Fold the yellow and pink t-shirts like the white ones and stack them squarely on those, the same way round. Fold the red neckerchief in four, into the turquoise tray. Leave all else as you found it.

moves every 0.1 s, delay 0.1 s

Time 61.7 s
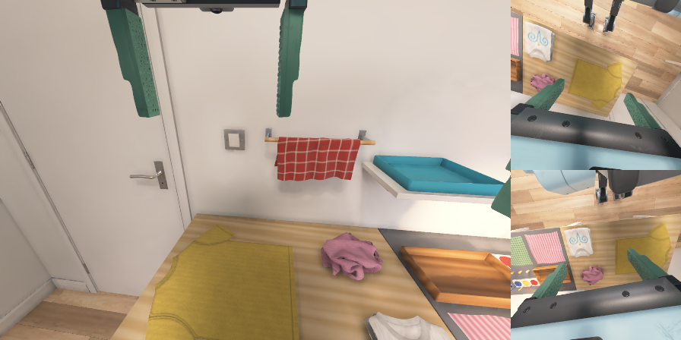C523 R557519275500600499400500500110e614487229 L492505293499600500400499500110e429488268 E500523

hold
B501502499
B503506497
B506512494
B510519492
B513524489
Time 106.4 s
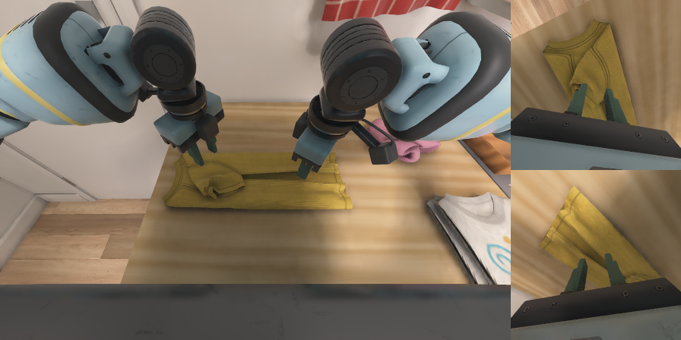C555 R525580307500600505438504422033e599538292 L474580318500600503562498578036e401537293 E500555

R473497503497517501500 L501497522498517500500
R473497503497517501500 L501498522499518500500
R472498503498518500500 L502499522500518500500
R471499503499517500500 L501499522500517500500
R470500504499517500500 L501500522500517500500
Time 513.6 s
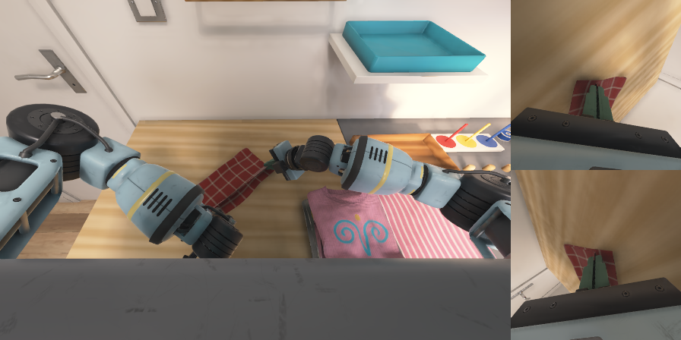C555 R511630345449577539553564444002e604576285 L462629300460576551443436552002e420555303 E500555

hold
hold
R501500498 L501500500
R502499497501500500505 L501499499500500500505
R502499498
R501499499500500500507 L501498499500500500507
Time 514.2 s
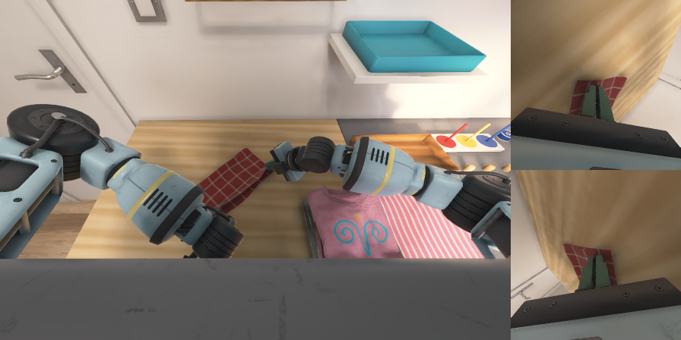C555 R512630344449576540553564444004e605577285 L462629300460577551443436552004e420555303 E500555

R500498499499500500500 Le504496502
R501497500498500499505 L501498500500500500505
R502498499497500497500 L502497499499501499500
R502498498496500495500 L503497497497501497500
R504500494493499493500 L506499493495500495500
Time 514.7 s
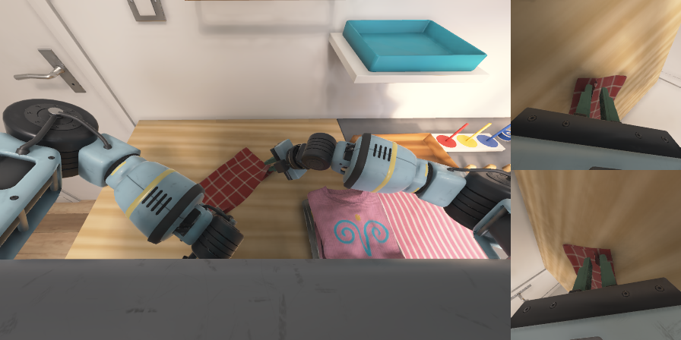C555 R512629343452580536555559441016e605574286 L463627299462578549443438554016e420553303 E500555

R508500492492499492500 L509500490494500494500
R510501490491499491500 L512500488494500494500
R509500490491500491500 L513500488493500493500
R508499491491500491500 L512499488493501492500
R507498493492499491500 L510498489493501493500
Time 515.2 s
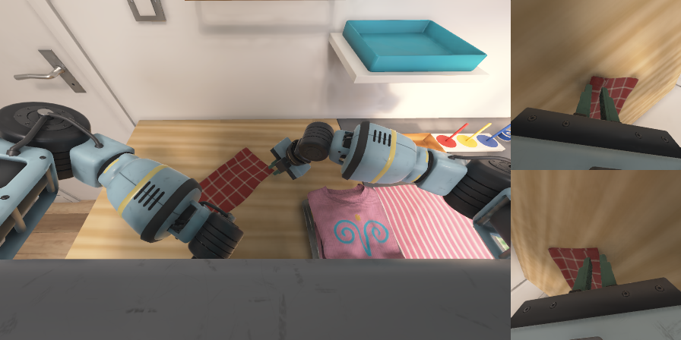C555 R517629339466591522564540434016e602569290 L469627292473588539436453561016e417554302 E500555

R505496495493499493500 L508496492494500494500
R503493497494500494500 L506494495494500494500
R502489498495500494500 L504490497495500495500
R501485499495499495500 L503487498496500496500
R501483499496499496500 L502486498497501497500
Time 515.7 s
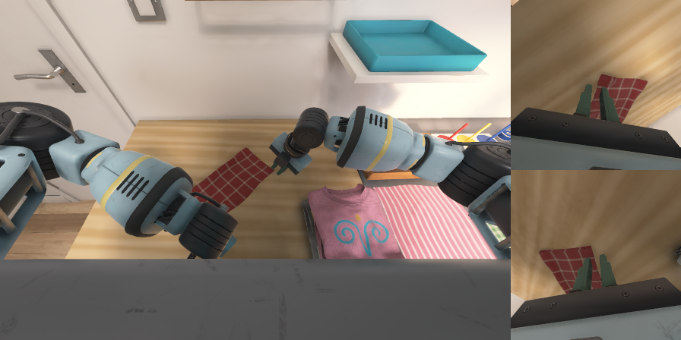C555 R519625337476596512568526431016e599566293 L472624290481593531432465565016e413552301 E500555

R501483499497500497500 L502486498498501498500
R500488499 L501489499499500498500
R500492500e499492502 L500493500499500499500
hold
hold
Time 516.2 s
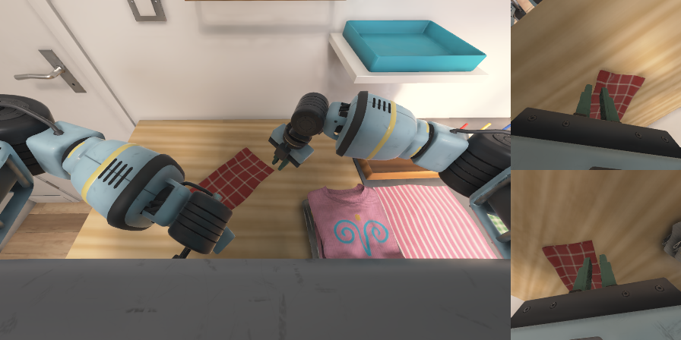C555 R519618337479597509569521430016e598561295 L472618289484595528432469566016e410549301 E500555

hold
hold
R499499500 L499499501499502500500
R499498498500501500500 L497499503498504500500
R497496496499503500500 L495500505497508500500
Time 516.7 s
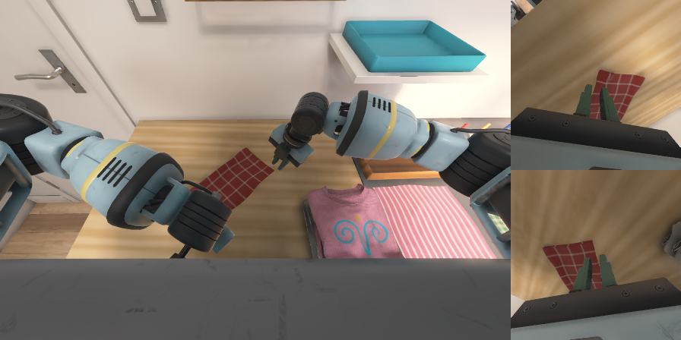C555 R519618337479597509568521430016e598561295 L472618290485595527434470569016e409548300 E500555

R496495495499504500500 L492500508496512501503
R493495493499505500500 L490500509495515501500e482488493
R492495492499506499503 L489499510495517501500
R492495492499507499500 L490499510495518500500
R491495491499507500500 L490499511495517500503
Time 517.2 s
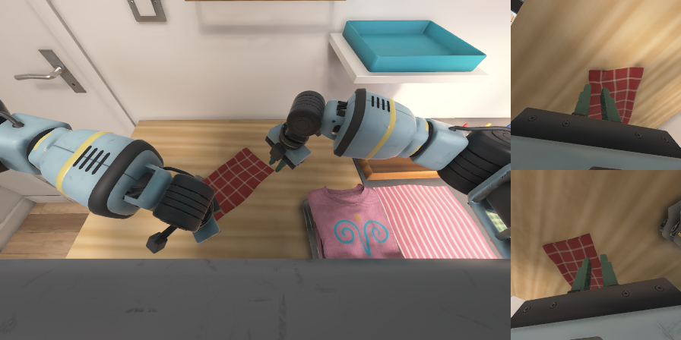C555 R515615333481598509561519423019e596560296 L467618294491597522456476587019e399543296 E500555

R491496491499507500500 L489500510495517500500
R491496491498508500500 L490500510495517500500
R490497490498509500500 L490500509496516500500
R489497490499509500500 L490499509496516499503
R489498490499509500500 L491499509496516499500
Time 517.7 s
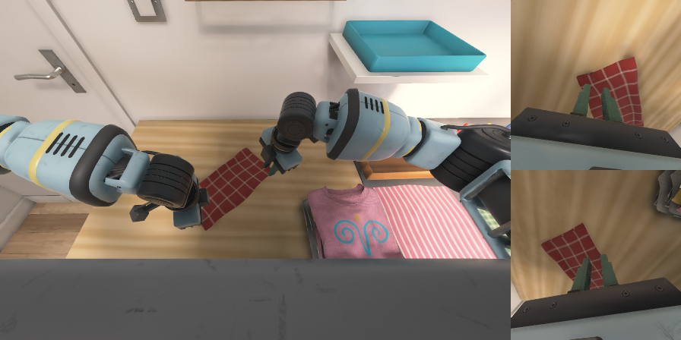C555 R510613328482598510548517414019e592560297 L461618300497599515485484598025e389540290 E500555

R488498490498509500503 L491500509497515499500e488494491
R488499490498509500500 L491500509497515499500e491494492
R488498491499510500500 L491499508497514499500
R488499490499510500500 L492499508498514499500
R487499489499511500500 L492500507498514499503
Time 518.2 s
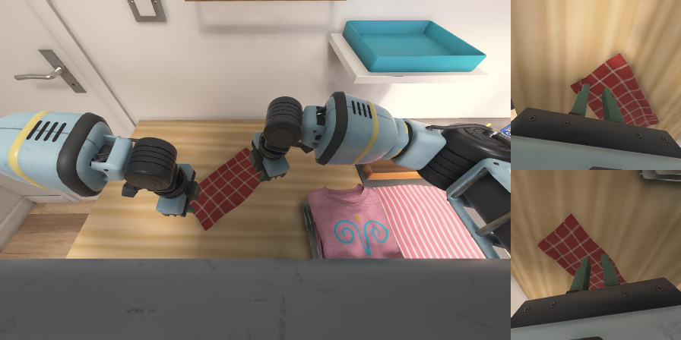C555 R504612323484598511533516407022e588561299 L457617304502599510509490599025e384538287 E500555

R487499489498511500500 L493500507498513498500
R487499490498511500500 L493500507498512498504
R486500490499511500503 L493499507499512499500
R486500489499511500500 L493499507499511499500
R486500489499512500500 L493500507498511498500
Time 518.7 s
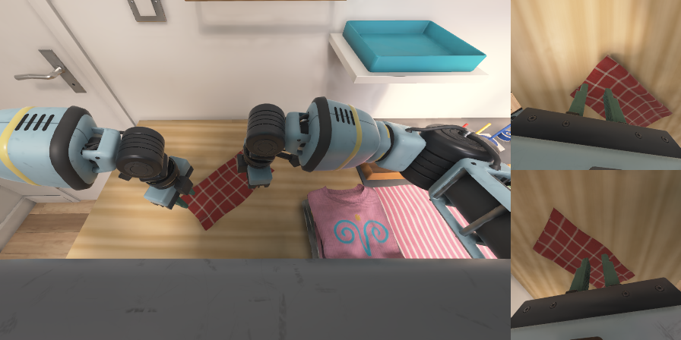C555 R496612317487598512511513402025e579563301 L453617308507600505534492594030e379537282 E500555

R486500489499512500500 L493500506498511498500
R484501488499513501500 L493500506499511498500
R482502487498515501503e481502502 L493500507499511498503
R481502487498516500500 L494500506499511498500
R481502487499516500500 L494499506499511498500e497497497
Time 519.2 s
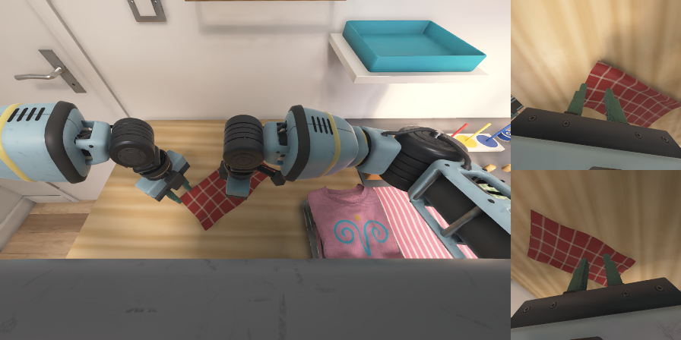C555 R487612311489599513485511402028e569564302 L449617312512599501552493585033e377538280 E500555

R480504487499516501500 L493500506499511498500
R480504487499517501503 L494500506500510498500
R479505487499517500500 L495500505500508498500
R480506486499517500500 L495500504500507498500
R481506487500516501500 L496500503500506499500
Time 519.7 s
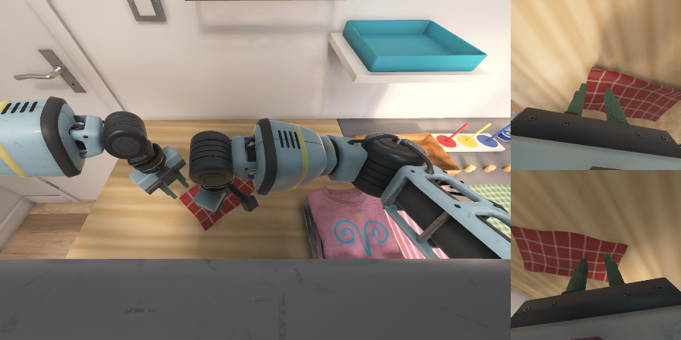C555 R476615303493599514455510411031e556568300 L446617315515599498566492575033e375537278 E500555

R482507488500516501500 L498500503500505499500
R483510488499514501500 L499502502
R484514489499513501503 L499507501499501500500
R487520490500511500500 L499516500
R490524492500509500500 L500523500
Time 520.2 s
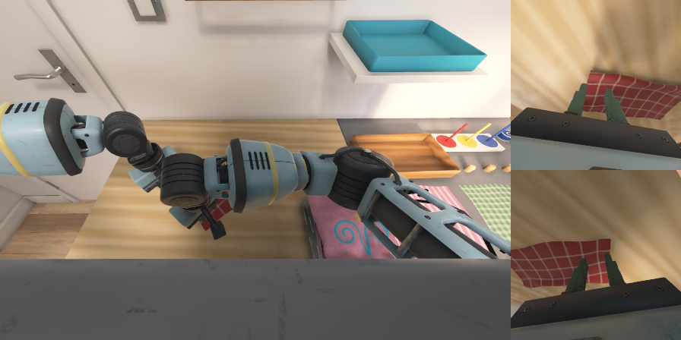C555 R467621297496599515434509426034e546574296 L445620315516599496570492571033e375539278 E500555

R493521494500506501500 L500521500
R495512497500503501500 L500513500
R498506499
L500502500
hold
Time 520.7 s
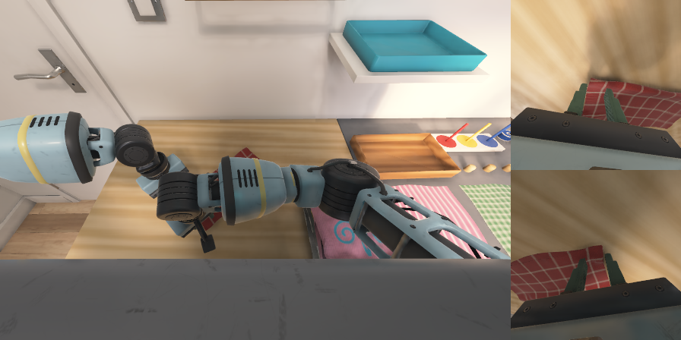C555 R465628296496599516429508430034e544578294 L445626315516599496570492571033e376542279 E500555

hold
R500501500 L500501499
R500503500 L500503499
R500506500 L501506499e502499502
R499508500 L501508499
R499510500 L501509499
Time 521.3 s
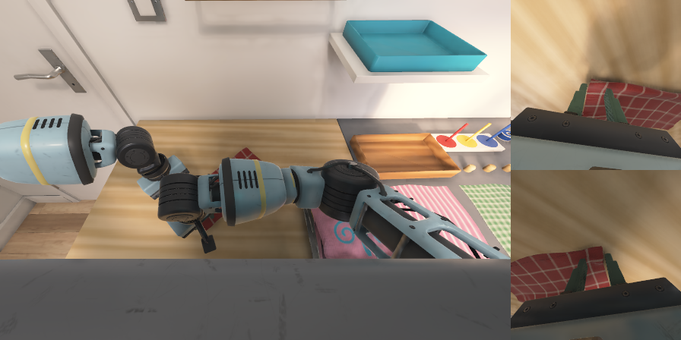C555 R465630296496599516430508429034e544579294 L446629315516599496570492571033e377543280 E500555

R499510499 L501510499
R499507500 L501507500
R500504500 L501504499
hold
hold
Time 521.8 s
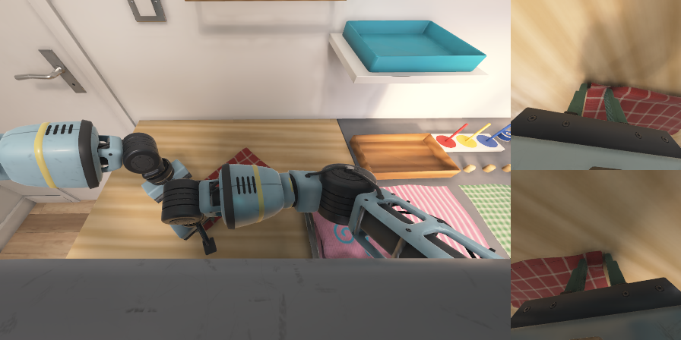C555 R465633296496599516430508429034e544580293 L446632315516599496570492571033e377545280 E500555

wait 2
R501502500500500500496 L500502501500500500497
R501503501500500500492 L501503501500500500493
R502503502 L502503503
R503502503500501499495 L503503503501500500495
R503502504 L503503503501500499500
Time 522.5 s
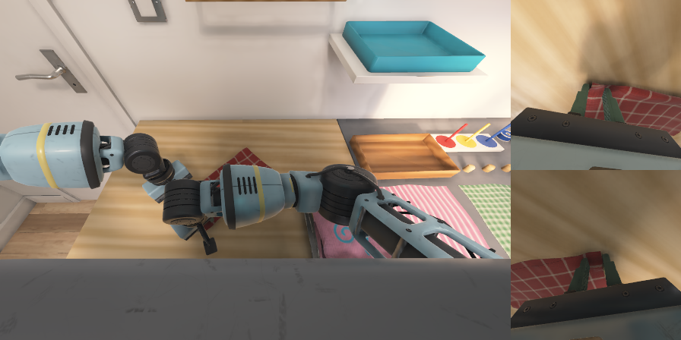C555 R465634296495599515430508429026e544580293 L446632315515599496570492571026e378545281 E500555

R503502504501500499495 L503503503500500499495
R503502505 L504503504
R503502504501500500496 L503503504501500499494
R503502504 L503503503
R503502503500500499496 L502502502500500499497
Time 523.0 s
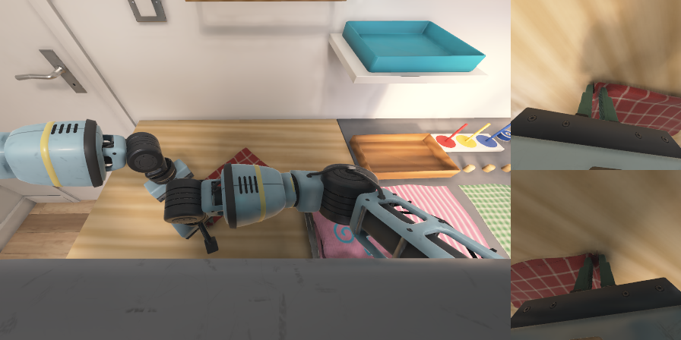C555 R466634297496599516429508430013e545580293 L447633316515599496570492571013e379545282 E500555

R502502503 L503502503
R502502503500500500497 L502503502500500500497
L501503502
R502502502 L501503502
hold
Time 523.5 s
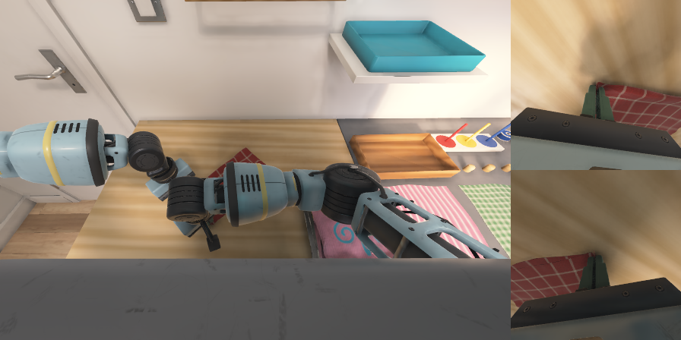C555 R466634298496599516429508430002e545580294 L448632317516599496570492571004e379545283 E500555

R502502502 L501503502
hold
hold
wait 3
R501499501 L500500501
R502496502e501494503 L500496501
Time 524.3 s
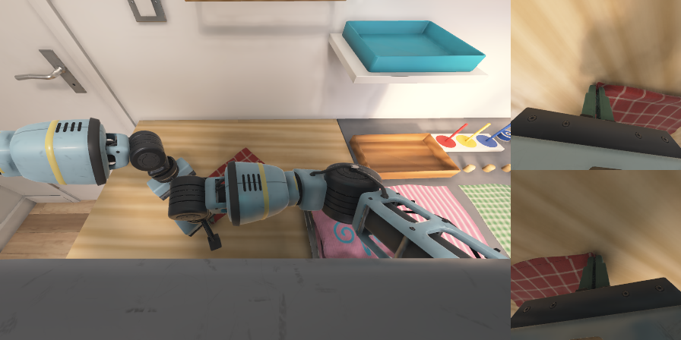C555 R467633298496599516429508430002e546580294 L448632317516599496570492571004e380545283 E500555

R502489503 L501488502
R503482504 L503481503
R505480504 L504480504500500500495
R505480505499500501500 L505481505499500501500
R504485504 L505485505
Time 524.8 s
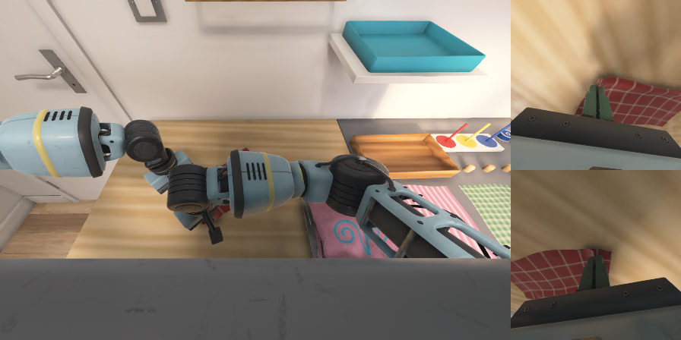C555 R469625300495599515429508430002e548576296 L450624319515599496570492571002e380542283 E500555

R503491502 L503491503
hold
hold
hold
R499502500 L500502500e501497501
R499504499499500499500 L499504499
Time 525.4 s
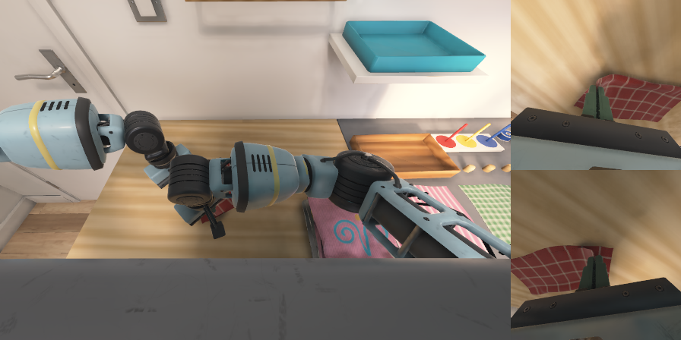C555 R470623301495599515429507430002e549575297 L451621320515599495570493571002e381540284 E500555

R498507498 L498507498
R497510497498500498500 L497510496501500499500
R496513496497500498500 L496513496
R495515495496500498500 L495515496
R496513496496500498500 L496514497
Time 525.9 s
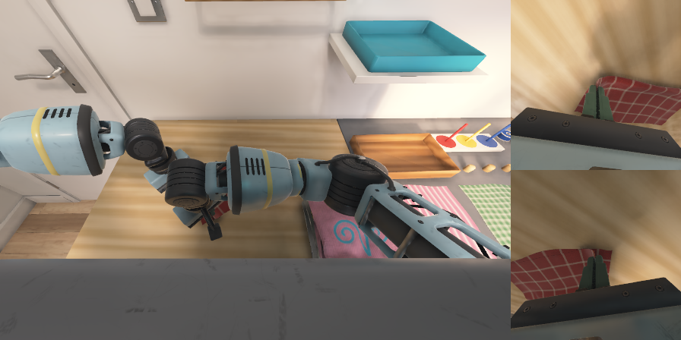C555 R468628299498599511429507429002e546577295 L449626318516599496570492571002e380543283 E500555

R497509497497500498506 L497511497
R498505498498500499500 L499507499
R499502500499500500511 L500504500
R499500500 L500503500
R499500500500500500518
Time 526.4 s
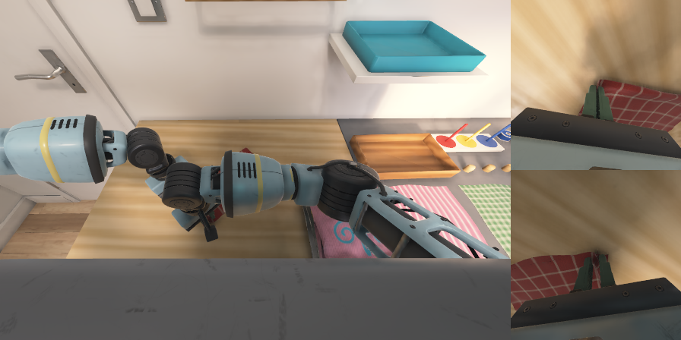C555 R467631298500600507430505429018e544578294 L448630317516599496570491571002e379544282 E500555

R499499500 L500503500
R499499501499500500520 L500503500
hold
R500499500500500501508
L500501499
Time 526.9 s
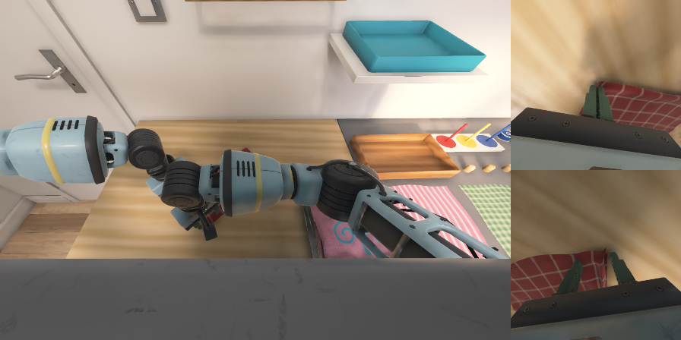C555 R466631298500600506430504429052e543578294 L448631317516599496570492571002e379545282 E500555

hold
hold
hold
R500501500
R499502501 L500500500499500499500
R499504502 L500500500498500498500
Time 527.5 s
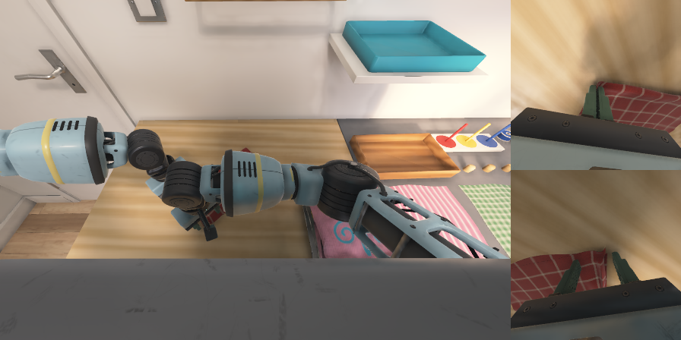C555 R466631298499600507430504429058e544578294 L448631317516599496569492571002e379545282 E500555

R498506502 L500501500498501497500
R498507502 L500501500498501497500
R498506502 L500500501498500498500
R499505501 L500500500498500499500
R500503501 L500501500499500499500
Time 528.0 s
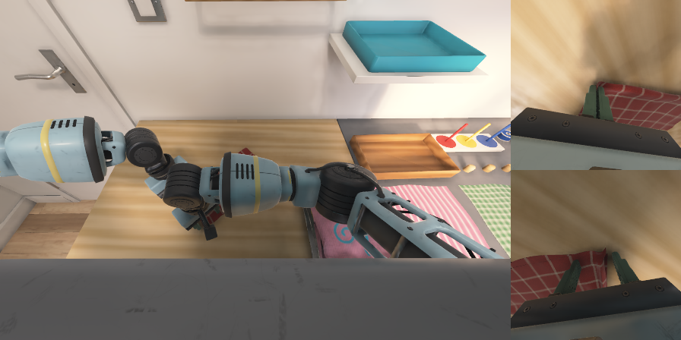C555 R466634299499600507430504429058e543579293 L448631317520598492570491571002e379545282 E500555

hold
hold
hold
R501502501500500499495
R502502502501500499490 L500500500
R502502503
